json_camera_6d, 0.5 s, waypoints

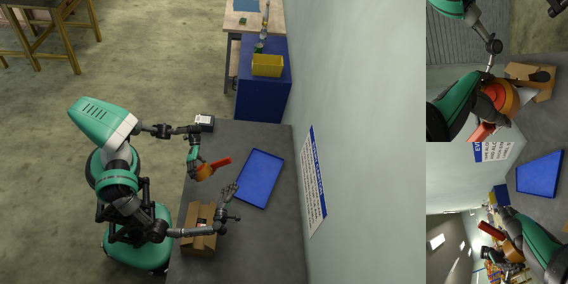R 47 202 1478, -28 -95 12, 57 -6 82, 30, tips 55 104 74, 27 143 97, 5 154 102, -18 145 97, -39 121 88. L -71 152 1620, 53 80 27, 61 -59 53, 96, tips 15 9 124, 22 -110 122, 5 -109 125, -12 -106 122, -28 -100 104. Base. Camera 2457, 3 -65 -76
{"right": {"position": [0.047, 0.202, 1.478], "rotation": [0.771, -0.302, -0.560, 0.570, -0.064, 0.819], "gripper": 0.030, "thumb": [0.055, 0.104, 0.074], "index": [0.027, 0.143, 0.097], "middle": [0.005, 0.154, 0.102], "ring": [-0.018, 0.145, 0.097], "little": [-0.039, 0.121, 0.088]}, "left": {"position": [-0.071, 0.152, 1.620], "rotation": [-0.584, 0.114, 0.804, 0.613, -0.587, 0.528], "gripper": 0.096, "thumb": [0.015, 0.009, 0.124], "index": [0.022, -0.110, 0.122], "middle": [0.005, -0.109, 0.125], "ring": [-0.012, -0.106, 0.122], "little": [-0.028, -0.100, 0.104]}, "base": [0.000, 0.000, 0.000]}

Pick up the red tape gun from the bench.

{"right": {"position": [0.048, 0.202, 1.479], "rotation": [0.772, -0.301, -0.559, 0.569, -0.063, 0.820], "gripper": 0.029, "thumb": [0.055, 0.104, 0.074], "index": [0.027, 0.143, 0.097], "middle": [0.005, 0.154, 0.102], "ring": [-0.018, 0.146, 0.097], "little": [-0.040, 0.123, 0.085]}, "left": {"position": [-0.070, 0.151, 1.620], "rotation": [-0.583, 0.116, 0.804, 0.613, -0.587, 0.529], "gripper": 0.088, "thumb": [0.011, -0.039, 0.124], "index": [0.020, -0.086, 0.128], "middle": [0.005, -0.087, 0.125], "ring": [-0.010, -0.095, 0.124], "little": [-0.028, -0.100, 0.104]}, "base": [-0.008, -0.112, 0.163]}
